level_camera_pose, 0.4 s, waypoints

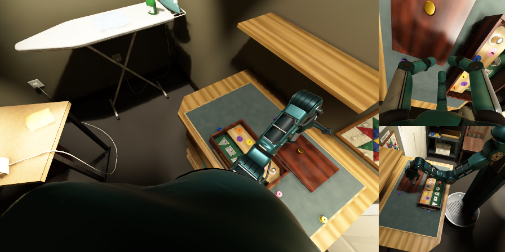R 399 588 317, 0 100 0, -93 0 -37, 30, tips 0 -23 153, 20 12 153, -20 12 152. Base. Camera 703, 0 86 52, 100 0 0
R600647329500600500407500463030t500500500i500500500m500500500 B500500500

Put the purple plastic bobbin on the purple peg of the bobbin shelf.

R596649351506600502410506457030m501500500
